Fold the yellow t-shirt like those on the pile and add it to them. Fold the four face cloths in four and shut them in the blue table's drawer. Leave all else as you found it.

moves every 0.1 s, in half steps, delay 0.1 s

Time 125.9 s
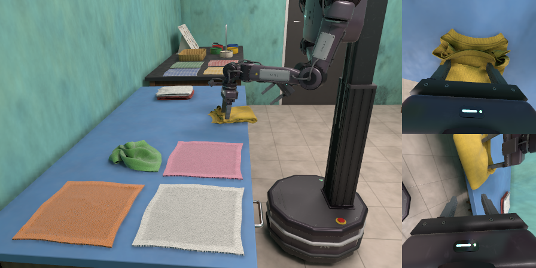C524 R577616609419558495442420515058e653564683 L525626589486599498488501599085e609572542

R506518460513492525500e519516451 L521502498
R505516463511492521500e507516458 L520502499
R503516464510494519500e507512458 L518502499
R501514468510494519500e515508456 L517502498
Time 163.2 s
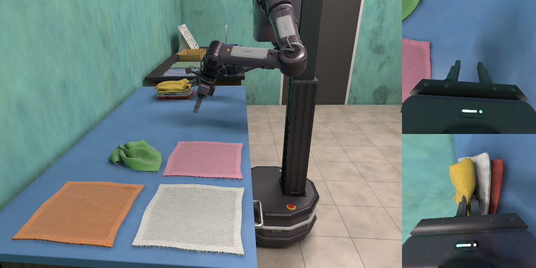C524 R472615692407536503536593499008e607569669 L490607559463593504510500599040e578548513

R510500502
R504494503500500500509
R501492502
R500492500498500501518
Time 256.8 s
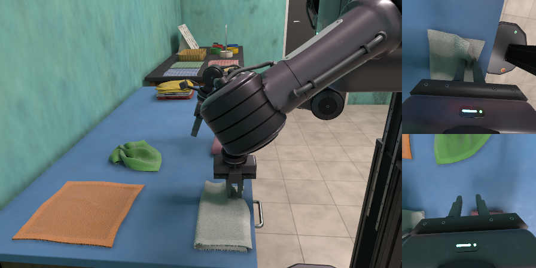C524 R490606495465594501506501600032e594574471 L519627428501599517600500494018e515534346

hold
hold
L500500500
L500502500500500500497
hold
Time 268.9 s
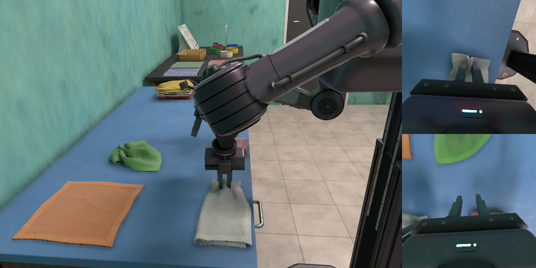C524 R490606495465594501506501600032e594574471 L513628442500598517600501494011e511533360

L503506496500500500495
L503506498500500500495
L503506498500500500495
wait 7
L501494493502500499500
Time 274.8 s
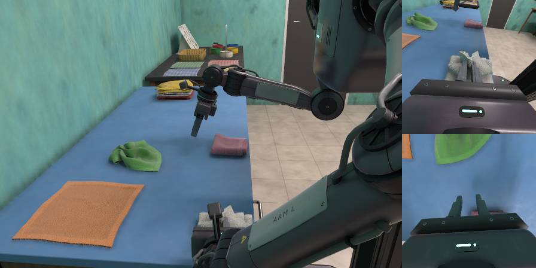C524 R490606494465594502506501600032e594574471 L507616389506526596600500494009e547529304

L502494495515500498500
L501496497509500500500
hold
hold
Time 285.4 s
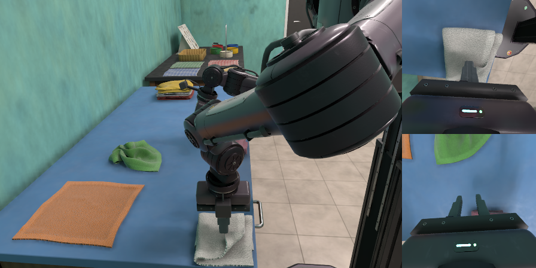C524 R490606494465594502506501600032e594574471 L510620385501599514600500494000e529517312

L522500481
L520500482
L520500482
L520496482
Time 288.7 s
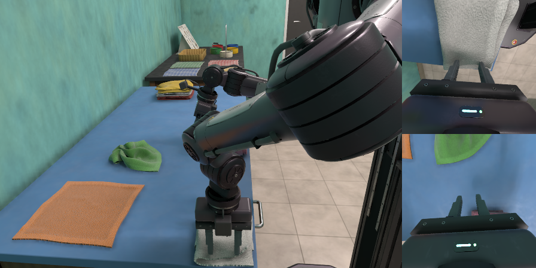C524 R490606494465594502506501600032e594574471 L508625374500600504600500493046e530517311

L503502501
L503502501
hold
L500500500
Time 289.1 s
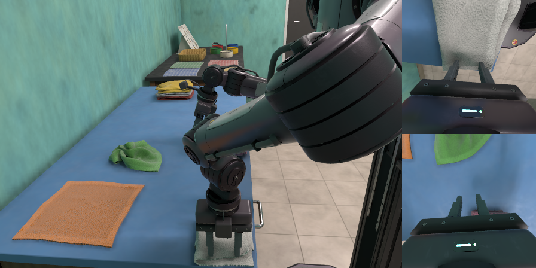C524 R490606494465594502506501600032e594574471 L508626374500600504600500493046e530518311

L500500500
hold
L503500501
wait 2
L501498502500500500490
L501500502500500500490
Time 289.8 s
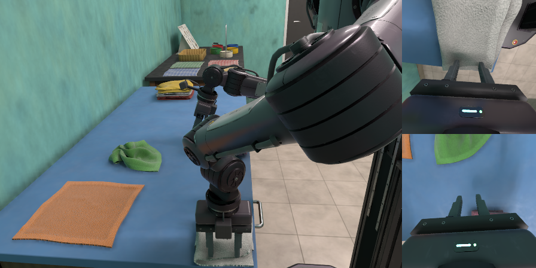C524 R490606494465594502506501600032e594574471 L508626374500600504600500493046e530518311

L501502502500500500490
L503502501
hold
L502500499500500500503
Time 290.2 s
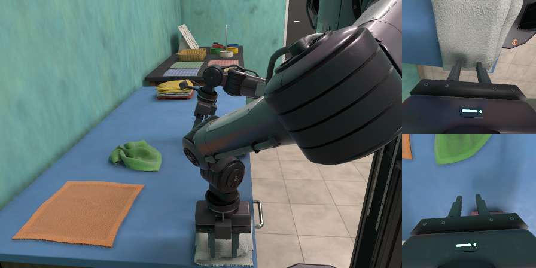C524 R490606494465594502506501600032e594574471 L508627374500600504600500493036e529518312

L502502499500500500496
L503502501
L503502501
hold
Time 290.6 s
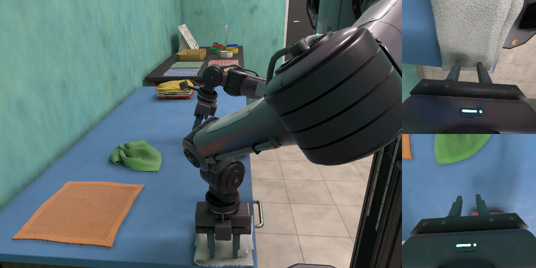C524 R490606494465594502506501600032e594574471 L508627374500600504600500493032e529518312

L503502501
hold
L503502501500500500491
hold
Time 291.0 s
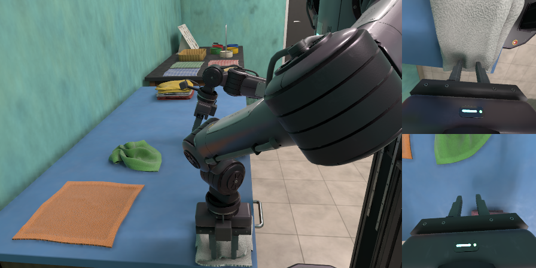C524 R490606494465594502506501600032e594574471 L508628374500600504600500493023e530518312

L501502502500500500503
hold
L503502501500500500495
L502502499500498500490
L502502499500498500490
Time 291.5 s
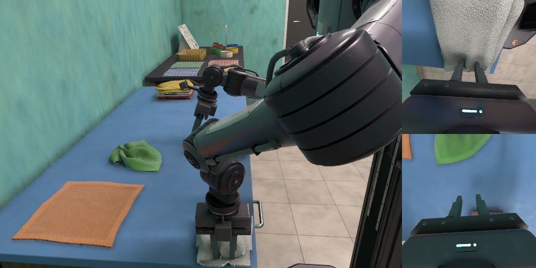C524 R490606494465594502506501600032e594574471 L508628374500600504600500493026e530519312

L503502501500500500496
L503502501500500500495
hold
hold
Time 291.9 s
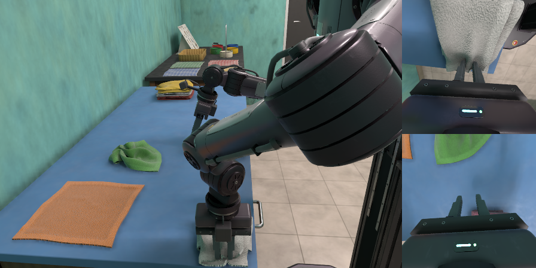C524 R490606494465594502506501600032e594574471 L508628374500600504600500494017e530519312

hold
hold
hold
L503502501500500500494
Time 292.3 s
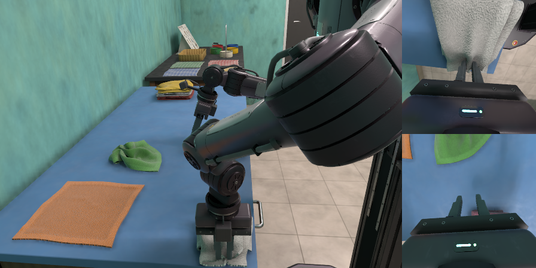C524 R490606494465594502506501600032e594574471 L508628374500600504600500494013e530519312

L503504501500500500494
hold
L503502501
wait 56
L501492502497500499500
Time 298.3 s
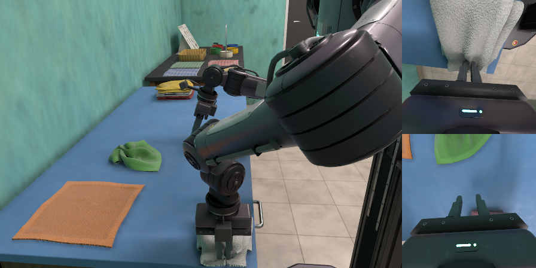C524 R490606494465594502506501600032e594574471 L508628374500600504600500494008e530519312

L502484503494500501500
L502478508491500500500
L502472512491500500500
L501470518491500500500
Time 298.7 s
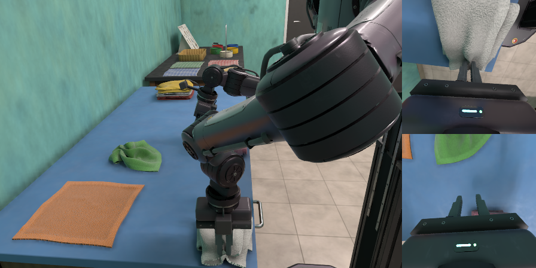C524 R490606494465594502506501600032e594574471 L508624375500600499600500494008e527518314

L502472520491500500500
L504476523491502500500
L503478526489500501500
L503480526489500501500
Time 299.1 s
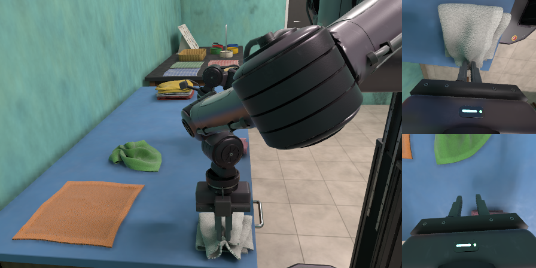C524 R490606494465594502506500600032e594574471 L509618380500600492600500494008e521518320

L503484526491500500500e465490544
L504488523493500499500e467486543
L503490517493500499500e475490534
L503494510e487496521
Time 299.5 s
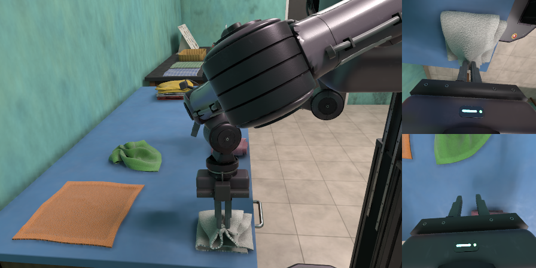C524 R490606495465594502506501600032e594574471 L509616385500599486600500494008e515516329

Le495498507
hold
hold
hold
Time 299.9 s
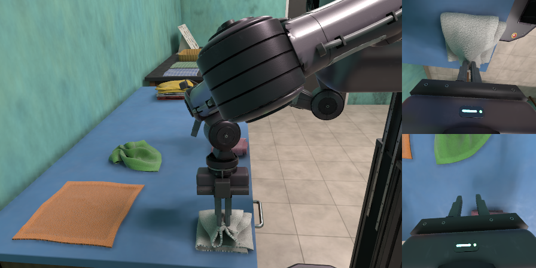C524 R490606494465594502506501600032e594574471 L509615385500599485600500494008e514516330

L502504499504500500500
L502510499509500500500
L503514496513500499500
L502514495516500500500
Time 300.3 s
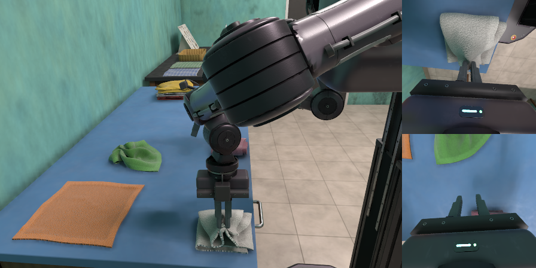C524 R490606495465594501506501600032e594574471 L509618385500600491600499494008e517516325

L502512495514500501500
L501510497512500500522
hold
L501502502503500501500
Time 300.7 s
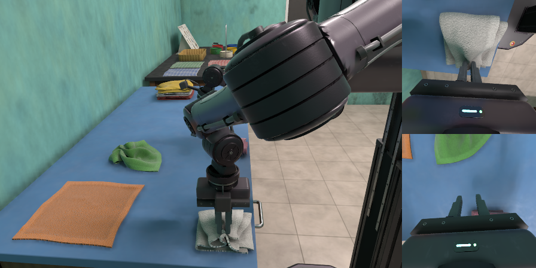C524 R490606494465594502506501600032e594574471 L509620384500600500600500494008e521517320

hold
hold
hold
L502498499500500500506
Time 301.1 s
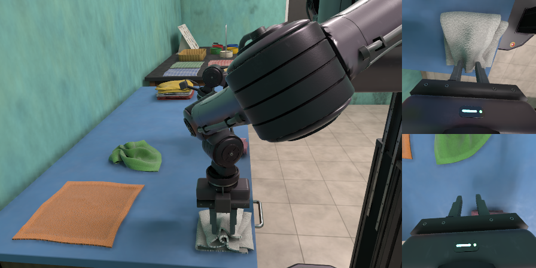C524 R490606494465594502506501600032e594574471 L509620384500600500600500494030e522517320

L502494499
L503490501
L500482500502498499500
L498472501504496500500
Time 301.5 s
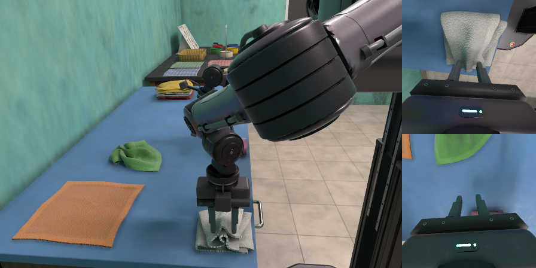C524 R490606494465594502506501600032e594574471 L509618384500600501600500494036e522516319

L497462502507494501500
L496456500507492501497
L496454500507492501500
L494454501509492500500
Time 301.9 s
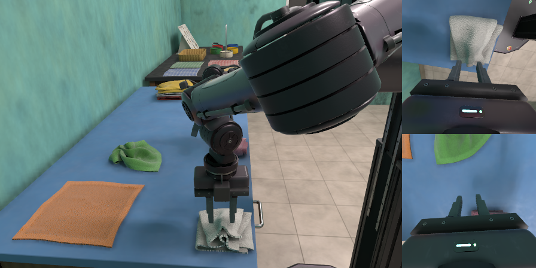C524 R490606494465594502506501600032e594574471 L507609384499600506600501500036e525512314

L496458500506492499500
L497466502504494500500
L499482503
hold
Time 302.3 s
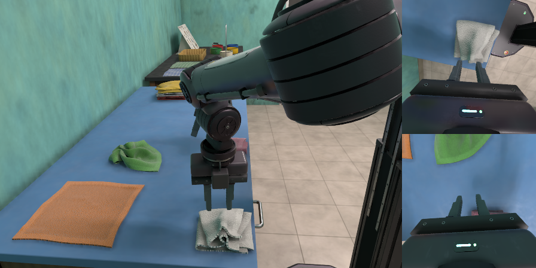C524 R490606494465594502506501600032e594574471 L506602384499599510600500504033e528509311

hold
L505516497497504499505e491500509
L508534493493506499511
L508542493491508500500
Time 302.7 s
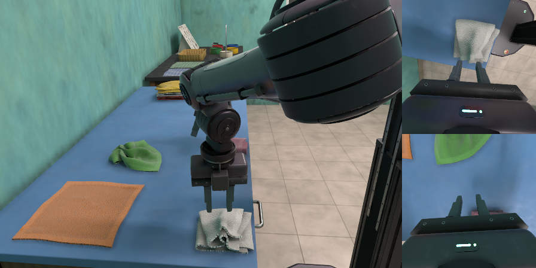C524 R490606494465594502506501600032e594574471 L507606384500600508600500501033e526510313

L508542493491510500517
L508540493491510500500
L509538495491508500500
L505530497
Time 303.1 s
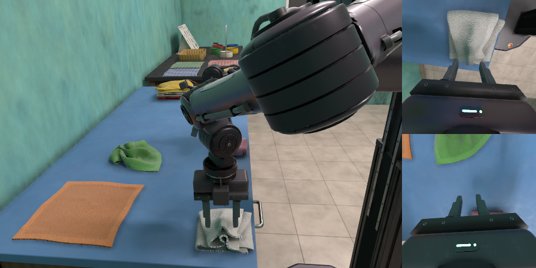C524 R490606494465594502506501600032e594574471 L508615382500600501600500495050e523514317

L503522501
L502522499
L502524499
L503526501
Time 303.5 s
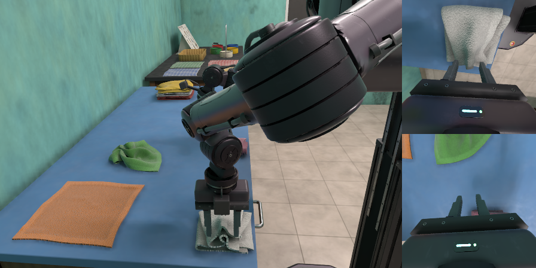C524 R490606494465594502506501600032e595574471 L508621382500600500600500494050e523517318

L503526501
L501522502
L501516502500500500510
L501508502
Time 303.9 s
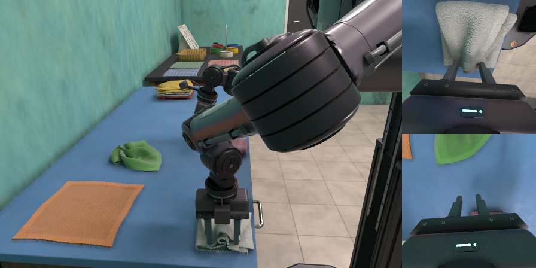C524 R490606494465594502506501600032e594574471 L508626382500600500600500494050e523519319

hold
hold
L502500499500500500510
hold
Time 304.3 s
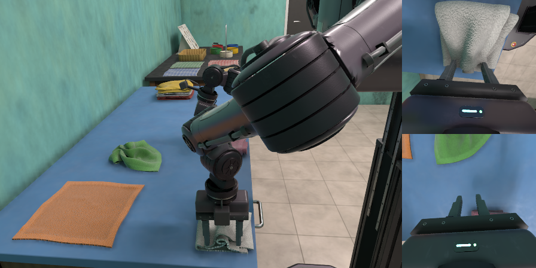C524 R490606494465594502506501600032e594574471 L508626382500600501600500494069e523519319

L502500499498500501510
hold
L503500501500500500509
hold
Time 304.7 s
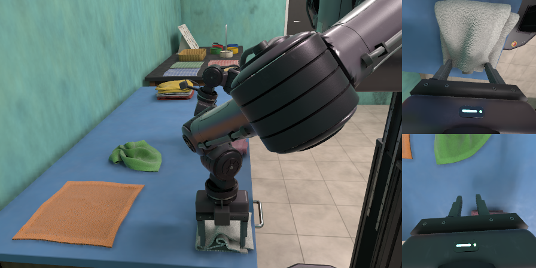C524 R490606494465594502506501600032e594574471 L508626382500600500600500494088e523519319

L501498502500500500510
hold
L500498500500500500510
L502500499
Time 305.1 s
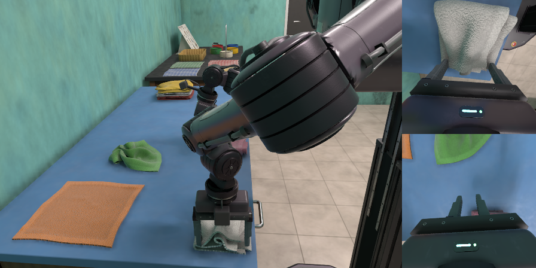C524 R490606494465594502506501600032e594574471 L508626382500600500600500494108e523519319

Le495494503
hold
L501498502
hold
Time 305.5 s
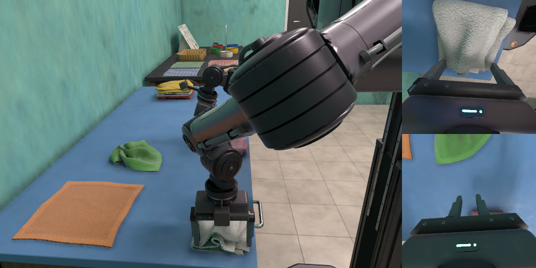C524 R490606494465594502506501600032e594574471 L508626382500600500600500494108e522519320

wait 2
L502484499
L501468497
L503462496
L503466496500500500487
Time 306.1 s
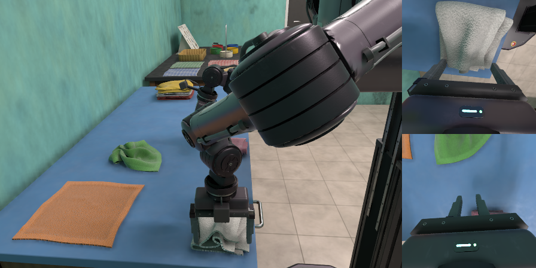C524 R490606494465594502506501600032e594574471 L508622382500600500600500494108e523516318

L498480497501500502500
L493494495499500503475
L491500496499500503500
L491500496500500504462
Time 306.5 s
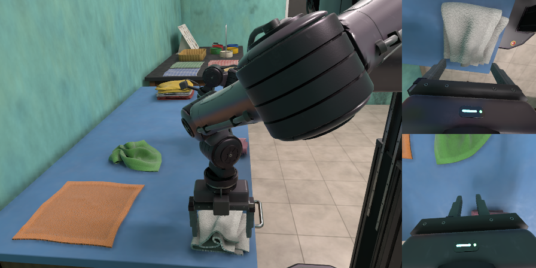C524 R490606494465594502506501600032e594574471 L507619380499600500600501494103e524515317

L491500496
L493500495499502503477
L491500496500502504500
L491500496
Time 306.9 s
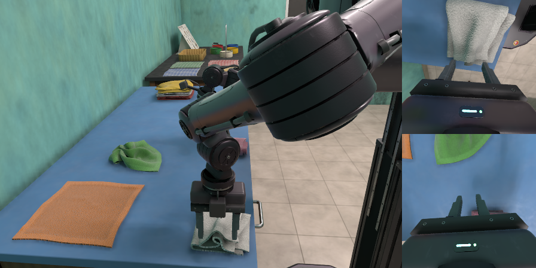C524 R490606494465594502506501600032e594574471 L505619379497600500600503493058e524515316

hold
hold
hold
L503508501
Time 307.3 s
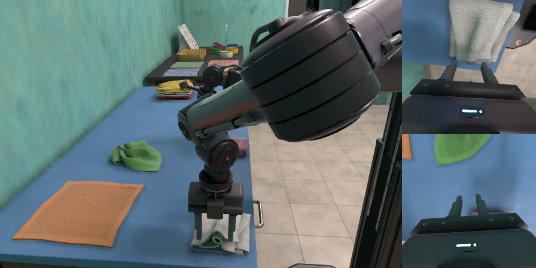C524 R490606494465594502506501600032e594574471 L503619379496600501600504493058e524515315

L502522503
L503532505
L503534505
L503516505
